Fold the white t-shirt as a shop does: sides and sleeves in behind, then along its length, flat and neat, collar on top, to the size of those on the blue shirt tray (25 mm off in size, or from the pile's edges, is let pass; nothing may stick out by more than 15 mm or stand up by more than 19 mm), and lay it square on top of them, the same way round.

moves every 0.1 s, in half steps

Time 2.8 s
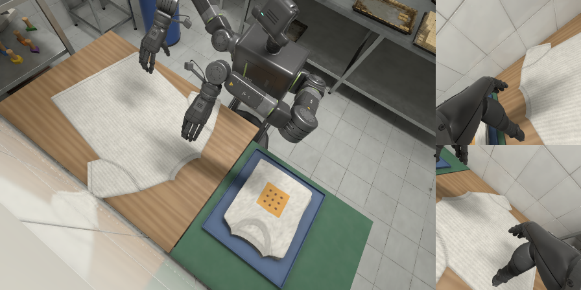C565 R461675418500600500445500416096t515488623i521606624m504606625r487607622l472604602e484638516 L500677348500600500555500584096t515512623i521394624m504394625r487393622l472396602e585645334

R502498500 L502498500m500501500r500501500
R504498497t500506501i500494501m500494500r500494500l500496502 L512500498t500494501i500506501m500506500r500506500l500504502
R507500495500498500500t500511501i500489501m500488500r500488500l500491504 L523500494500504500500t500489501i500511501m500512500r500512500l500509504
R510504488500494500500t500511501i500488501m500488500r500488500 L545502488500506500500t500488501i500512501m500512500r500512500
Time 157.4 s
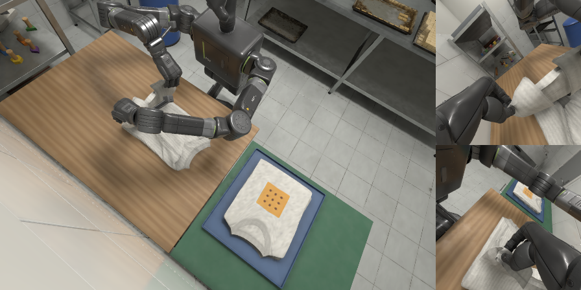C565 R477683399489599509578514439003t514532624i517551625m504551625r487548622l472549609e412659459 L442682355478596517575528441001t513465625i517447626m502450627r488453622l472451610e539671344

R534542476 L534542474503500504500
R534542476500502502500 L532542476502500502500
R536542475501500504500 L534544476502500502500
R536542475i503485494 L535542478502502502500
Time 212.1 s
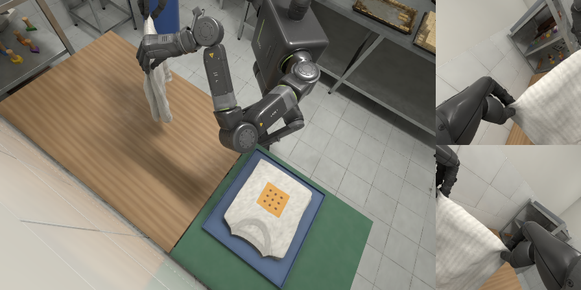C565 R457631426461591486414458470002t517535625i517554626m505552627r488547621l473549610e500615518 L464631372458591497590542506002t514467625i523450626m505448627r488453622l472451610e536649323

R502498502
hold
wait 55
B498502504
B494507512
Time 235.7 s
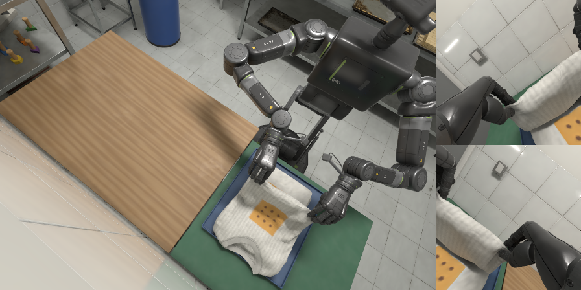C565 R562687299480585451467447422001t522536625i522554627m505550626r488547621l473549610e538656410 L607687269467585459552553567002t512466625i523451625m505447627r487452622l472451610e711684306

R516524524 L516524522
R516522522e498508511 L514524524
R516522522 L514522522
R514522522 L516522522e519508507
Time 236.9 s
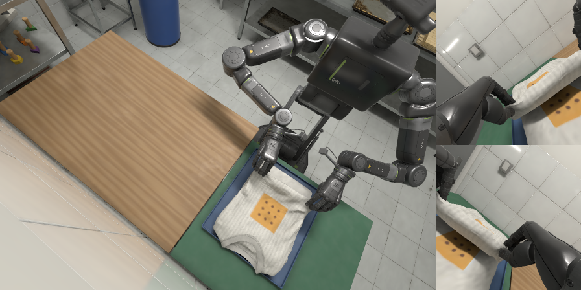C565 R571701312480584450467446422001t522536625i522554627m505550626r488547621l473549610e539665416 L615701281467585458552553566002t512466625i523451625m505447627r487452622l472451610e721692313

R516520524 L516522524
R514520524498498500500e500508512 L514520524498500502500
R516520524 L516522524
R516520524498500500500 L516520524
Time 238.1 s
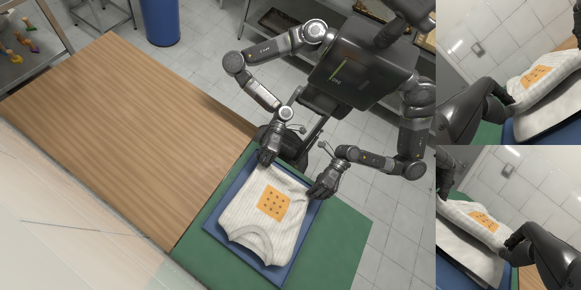C565 R579713325479582447469443424001t523536625i522554627m505550626r488547621l473549610e541674423 L624713294464582455551557564002t512466625i523451625m505447627r487452622l472451610e732699322

R511510514498500500500 L511510514
R508508513 L508510513498500500500
R508506511498500500500 L508506511
R506506509e500500500 L506504509
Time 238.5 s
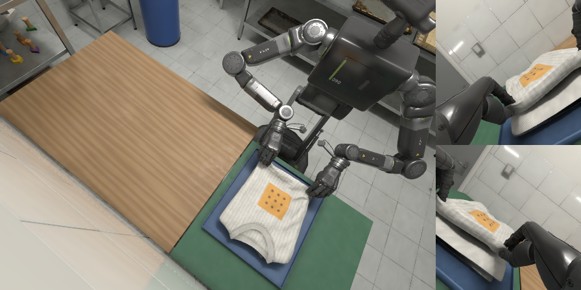C565 R581715327478581446468442425001t523536625i522554627m505550626r488547621l473549610e541676424 L625715296463581455551558564002t512466625i523451625m505447627r487452622l472451610e734700324

hold
L502500502
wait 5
L500500500
R500500500
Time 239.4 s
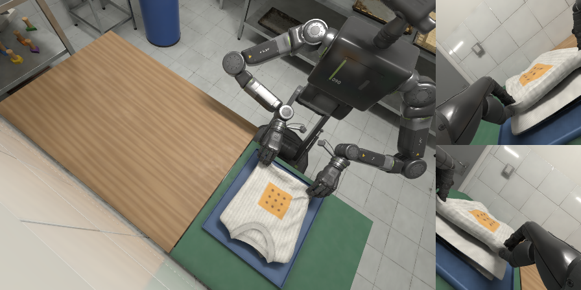C565 R581716327478581446469442425001t523536625i522554627m505550626r488547621l473549610e541676424 L625716297464581455551558564002t512466625i523451625m505447627r487452622l472451610e734700324

hold
hold
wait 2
R503500504496500503500 L503502504496498503500
R503504508495498505500 L503504508493498505500
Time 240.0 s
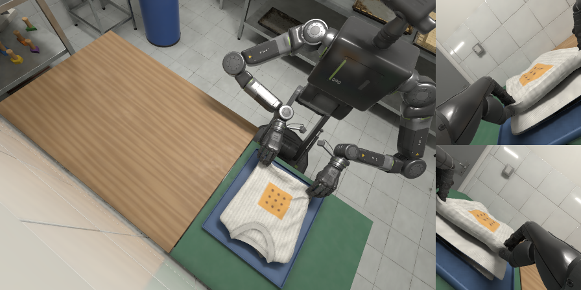C565 R581716327478581445469441426001t523536625i522554627m505550626r488547621l473549610e541676424 L625716297463581454550559563002t512466625i523451625m505447627r487452622l472451610e734700325

R506508511493498505500 L506508509491500506500
R506508511491500506500 L506508511491500506500
R506508511489500506500 L508510511493500507500
R506510511489500504500 L508512513493500507500
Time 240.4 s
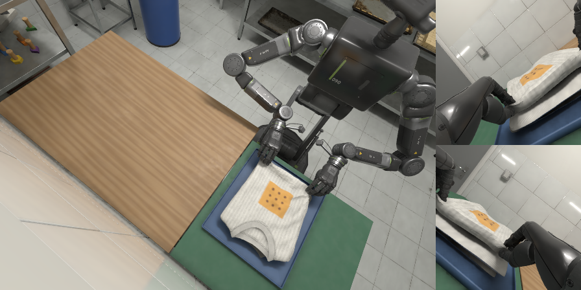C565 R582718329475577441471436429001t523536625i522554627m505550626r488547621l473549610e542679426 L626717298460576449547565560002t512466625i523450625m505447627r487452622l472451610e736702328

R506510513491500504500 L508512513491500508500
R506510513491500504500 L506510513491500506500
R506508511491500504500 L506508511493500505500
R506508509492500503500 L504506509495500505500
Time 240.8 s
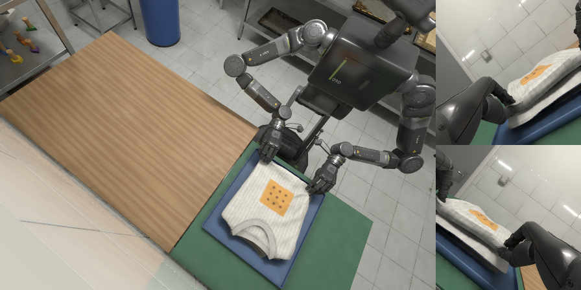C565 R583720331473571435473430434001t523536625i522554627m505550626r488547621l473549610e544682428 L628719301457571445544570556002t512466625i523450626m505447627r487452622l472451610e738704332

L503506506
hold
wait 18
Li496516493
Rt495521492i498486495m499497497r499504501l499504500 Lt505478492i497510496m499507496r500497500l499496500
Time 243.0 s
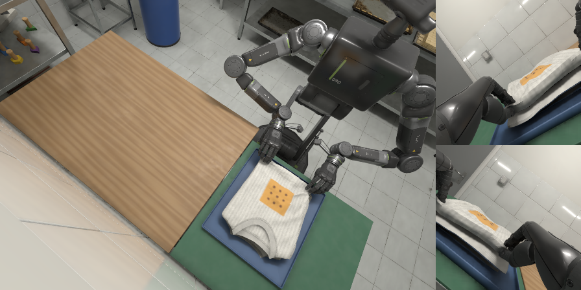C565 R583720331473571435474429434001t523536625i522554627m505550626r488547621l473549610e544683428 L628720301456570444543571556002t512466625i523450626m505447627r487452622l472451610e739704333

Rt494505497i499500499m499507499r499511501l498511500 L500498500t504492497i499495500m498496498r500490500l499490501
Rt493493500i499510499m499511500r500514501l499519501 Lt503504500i500487500m499491498r500488499l500485500
Rt493490500i500506498m500512500r500515500l500515500 Lt503506500i499485500m500490498r500484501l501485500
Rt495490500i500511498m500511500 Lt503508500i499486497m500489499r500489500l501491499
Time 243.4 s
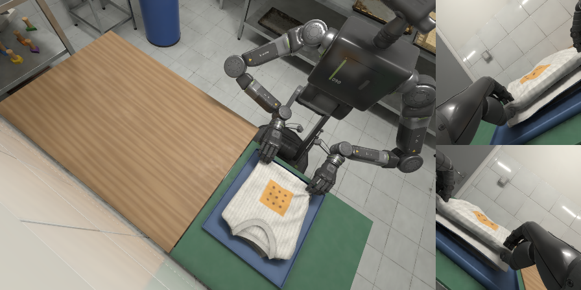C565 R584720331473571435474429434015t516531625i521561626m504561626r487561622l471566610e544683428 L628720301456571444543571556014t514469624i521440626m504439625r487440622l472437610e739704333

Rt498495500i500506499m500506500l501503499 Lt501505500i499492499m500494500r500494500l501495499
Rt500499500i500503500m500502500 Lt500501500i500498500m500498500
Rm500499500
R500498500t500501500 Li500502500m500501500
R500496500t500501500 L500496500
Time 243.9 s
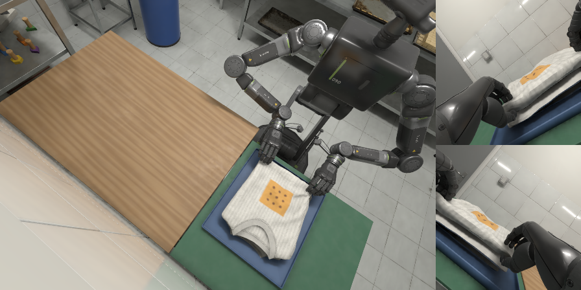C565 R584720331473571435474429434024t515527625i521566625m504566625r487566622l472569609e544683428 L628720301456570444543571556024t515473624i521433625m504434625r487434622l473432609e739704333

hold
R500496500
L500496500
R500496500
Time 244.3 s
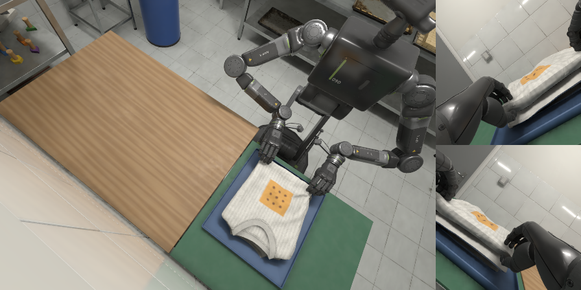C565 R584720332473571435474429434023t515528625i521566625m504566625r487566622l472569609e544683428 L628720301456571444543571556023t515473624i521434625m504434625r487434622l473432609e739704333

hold
R500496500
L500496500
Le501494492
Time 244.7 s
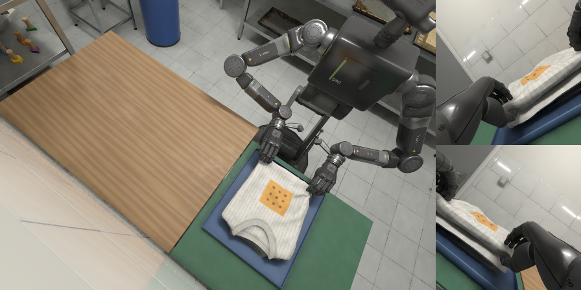C565 R584719332473571435474429434023t515528625i521566625m504566625r487566622l472569609e544683428 L628719301456571444543571556023t515473624i521434625m504434625r487434622l473432609e739704333

R500498500
hold
hold
hold
L502500502
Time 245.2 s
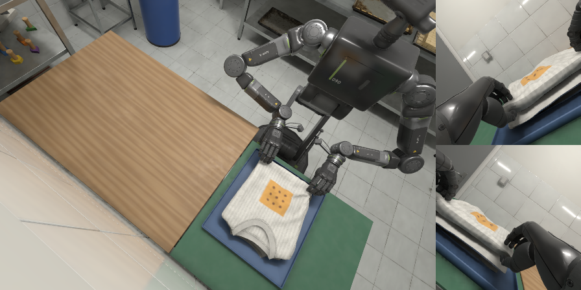C565 R584719332473571435474429434023t515528625i521566625m504566625r487566622l472569609e544682428 L628719301456570444543571556023t515473624i521434625m504434625r487434622l473432609e739703332

R503498504 L503500504
R505498507 L505498505
R506498509 L506498509
R508498511 L508498511
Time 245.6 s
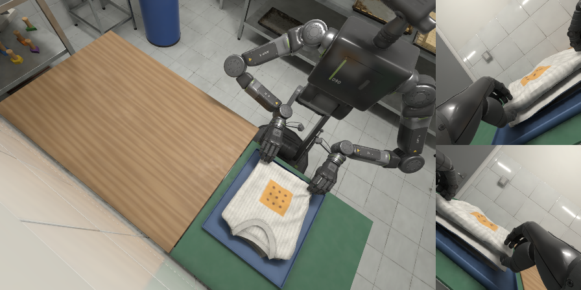C565 R584719333473571435474429434023t515528625i521566625m504566625r487566622l472569609e544683429 L629719302456570444543571556023t515472624i521434625m504434625r487434622l473432609e739703332

R508498513 L508498513
R509496515 L511496514
R509496515e498498500 L511494514
R511492516502500498500 L511492514502500498500
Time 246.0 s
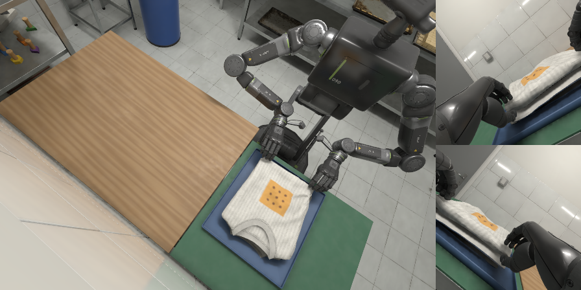C565 R586718336473571435474429434023t515528625i521566625m504566625r487566622l472569609e544683430 L631718305456571444543571556023t515472624i521434625m504434625r487434622l473432609e741703333

R511488516506500497500 L511488514503500495500
R509480517508500497500 L513480516505502495500
R507472517509500496500 L513472514507502495500
R505466515509502496500 L512468510509500492500
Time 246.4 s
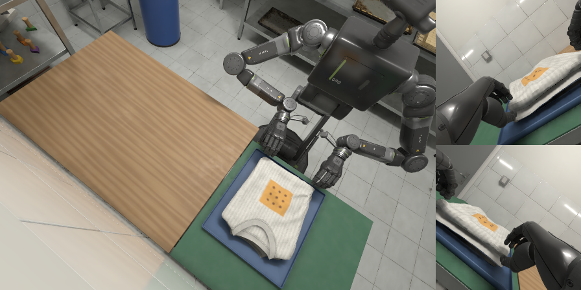C565 R588714339475575438472433431023t515528625i521566625m504566625r487566622l472569609e543681431 L633714308458574447546567558023t515472624i521434625m504434625r487434622l473432609e743702333

R502464510511502496500 L509464505511500492500
R496466503515504493500 L504464497512498490500
R493466495517506491500 L499464492516498487500
R490464490521508490500e490470469 L496464489518498487500e469484461
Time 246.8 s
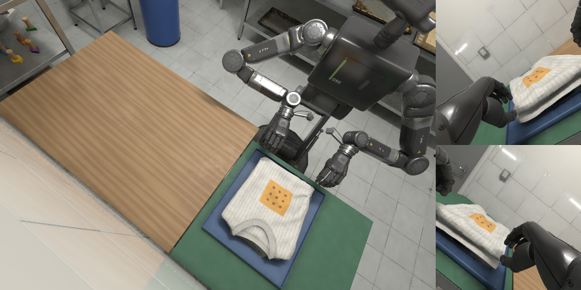C565 R587708340477581447467442426023t515528625i521566625m504566625r487566622l472569609e541678429 L634708308465582454550558564023t515472624i521434625m504434625r487434622l473432609e740701329

R489462484521508490500e489468463 L495462485518500487500
R486460480521508490500e489464463 L493462481518500487500
R484462480521508490500 L490462479518500485500
R482460481521508490500 L490462479518498485500
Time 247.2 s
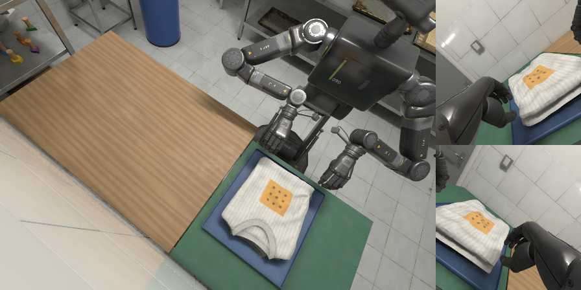C565 R585701337480589460459455420023t515528625i521566625m504566625r487566622l472569609e540671422 L633701305473589464555545571023t515472624i521434625m504434625r487434622l473432609e733697321

R482462479521508490500 L490462477518498485500
R479462475520506488500 L487460474518498487500
R479464473520504488500 L487462472518500487500
R475462472521502490500 L484462466518500487500
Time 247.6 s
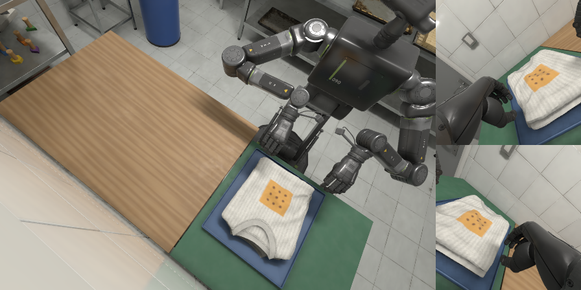C565 R581695333485595472454468417023t515528625i521566625m504566625r487566622l472569609e539665417 L631695300481595474557532575023t515472624i521434625m504434625r487434622l473432609e724692314

R472462470521500490500 L481464463518500487500
R472466470518500489500 L481466463516500487500
R477472472514500489500 L484472468514500489500
R482478479511500494500e498474486 L490478475511500492500
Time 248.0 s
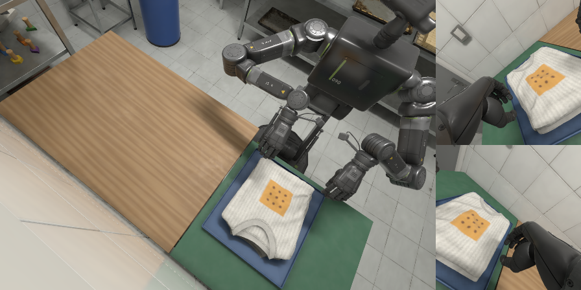C565 R576689327492599485452483414023t515528625i521566625m504566625r487566622l472569609e538659413 L627689293490599486560517578023t515472624i521434625m504434625r487434622l473432609e715687308

R487484486508500497500 L493484483507500495500
R493490493 L496490491
hold
hold
hold
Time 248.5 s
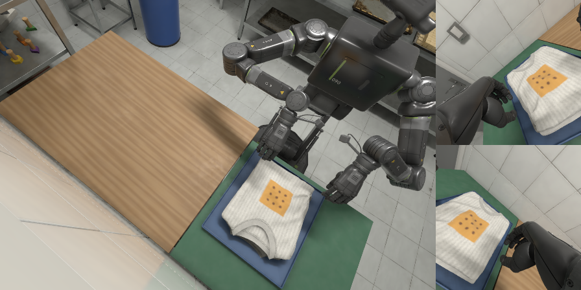C565 R574687325493599488451486414023t515528625i521566625m504566625r487566622l472569609e538656412 L627688291492599489560514579023t515472624i521434625m504434625r487434622l473432609e712685307

Lt504498500i500496501m500499501
Lt527487497i502477501m500486504r500494501l499499500
Lt546468485i503451492m500462504r498473502l496490500
Lt546451469i505440480m500434490r496444493l492473496
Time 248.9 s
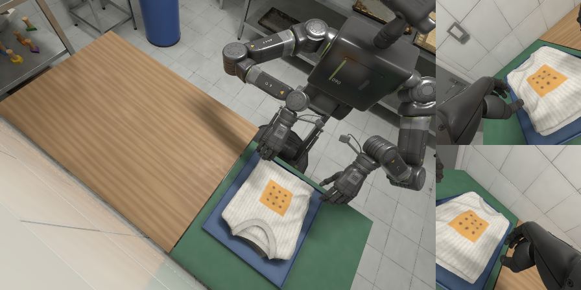C565 R574687325493599488451486414023t515528625i521566625m504566625r487566622l472569609e538656412 L627688291492599488560514579035t552453618i523398623m504408630r486417624l470426609e712685307

Lt521443458i504448473m500434478r496434478l490459487
Lt497453462i502475484r497455478l491459479
Lt487472477i501490492m501484488r499480485l495473481
Lt492488490i501495494m501491491r499491491
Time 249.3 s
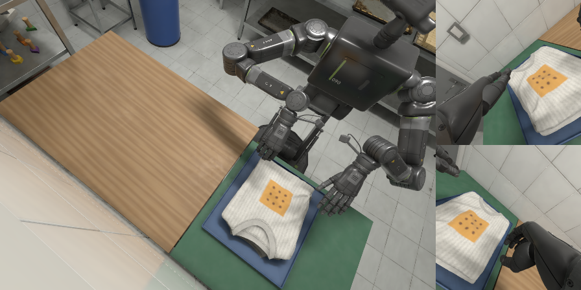C565 R574688325493599488451486414023t515528625i521566625m504566625r487566622l472569609e538656412 L627688291492599488560514579027t560399575i526360601m504353608r483360602l460380588e712685307

Lt495496499l500495495
Rt504502500i500504501m500501500 Lt497499501m500495495
Rt528514497i502523501m500512503r500506501l500501500 Lt497499501i500501500r500499499
Rt547533485i503549492m499545502r499522503l497509500 Ll500499499
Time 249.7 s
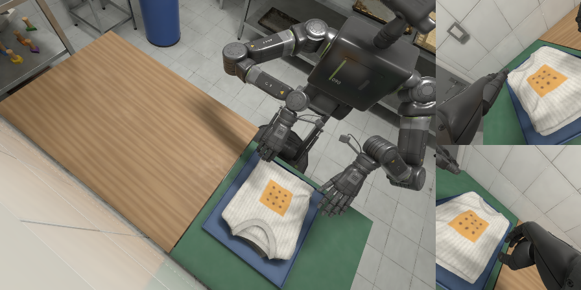C565 R574688325493599488451486414027t532535624i522580627m504573628r487569623l472569609e538656412 L627688291492599488560514579027t556396575i527361602m505347602r482355598l460377585e712685307

Rt546550469i505560480m500564493r497551496l492529495 Li500497496l500499498
Rt520557457i504552473m501568476r496562482l490541486 Lt501500500i500495494
Rt495546463i502527482m501541478r497553473l491538481
Rt491524479i501510491r498529479l496525482 Lt499500500l500499499
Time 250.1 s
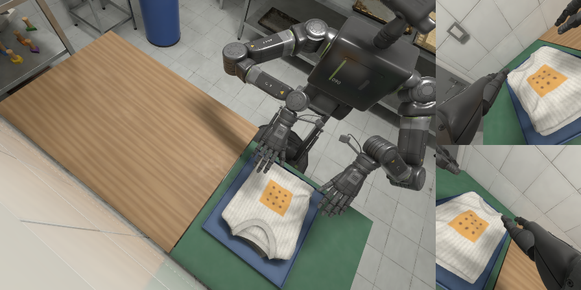C565 R574687325493599488451486414035t567592583i526639602m504645610r483633609l462609598e538656412 L627688291492599488560514579028t557397574i526360601m505347602r482355597l461378586e712685307

Rt493510491i501505495m500508492r499512489l498512489 Lt497499500
Rt494505497l499506494
R500498500500500498500 L500496500500500502500t499499500l499499498
R497498496497502494500t496502501i500501498 L499496496503498506500t501500500
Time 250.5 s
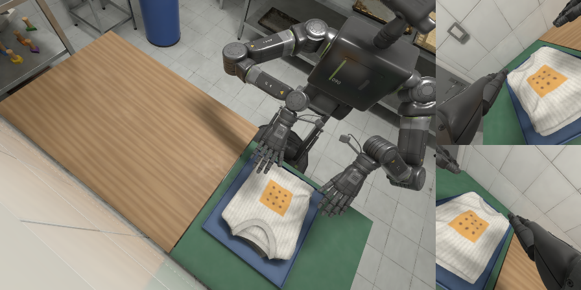C565 R574687325494599487451486414029t557604574i527644597m504653603r482644598l460623586e538656412 L626687291491599489560514579027t555396574i526360601m505347602r482355598l460377585e712685307

R493496493492504491500i500502498 L496496491506496509500
R490496488490506488500t498500501 L493496485509494515500t499500500l500499499
R485494484487506484500t495502500 L490496479511494518500t500500499
R484496478484508478500 L490494475512492524500t501500500
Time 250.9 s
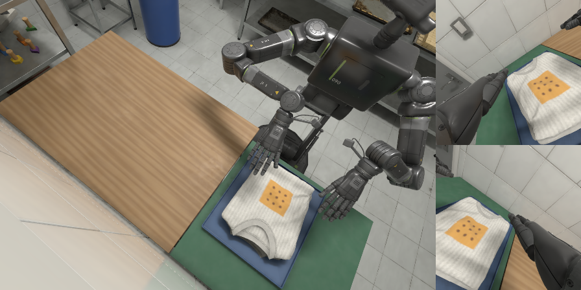C565 R572687322502598481447485417029t553605575i527645595m504653602r482644598l460623586e537658414 L624687288481598495556515582027t555396574i526360601m505347602r482355598l460377585e713686308

R481496475481508475500t500500499i500499501 L489496472515490526500t501500500l500499498
R479496473481510475500t502499500 L487496472515490528500
R477496474479510475500t503499500 L485496470517490529500
R479498475479510473500i500499501 L485498470517490529500t501500500l500499499
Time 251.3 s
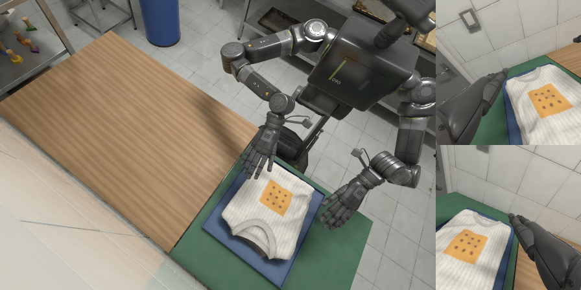C565 R569687317516594469440485422029t555604574i527644596m504653602r482644598l460623586e537662418 L621686283466594502548516586027t556396574i526360601m505347602r482355598l460378587e715690310

R479498475479510473500 L487500470517490529500e509518515
R479498473479510473500 L487498470515490530500l499498498
R479500473481510473500 L487500470515490530500t499500500l499498498
R479500473481510473500 L487500470515488530500
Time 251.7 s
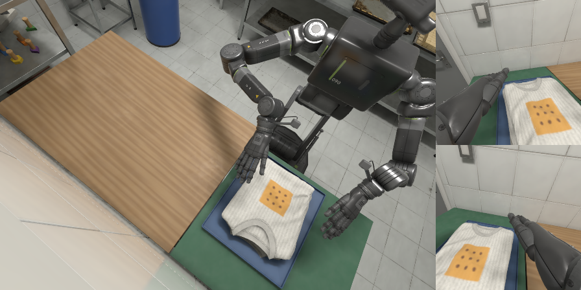C565 R565686310531583454431487429029t556604574i527643597m504653602r482644598l460623586e538666422 L617686276445583510538514591028t556396574i526360601m505347602r482355598l460376584e716694313

R481500473479510473500t501500500 L485502472517488529500t499500500
R481500473479512473500e505520507 L485500472517490529500l500501500
R481502475479510473500 L485502472515490528500l500501501
R481504475479510475500 L487504470515490528500
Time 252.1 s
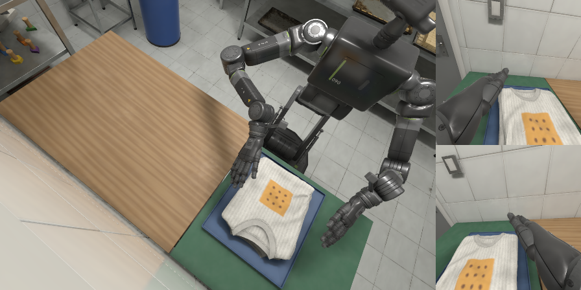C565 R561686304542569441424491435030t557603574i527643597m504653602r482644598l460623586e539670423 L613686270430570515530510595028t556396574i526360601m505347602r482355598l460377584e714698317

R481506475481510475500t498501500 L485506472515490528500
R481508473481510475500 L485508472517490529500
R481510473481510475500 L485510472517490527500
R483512473479510473500t501500500 L485512472515488528500
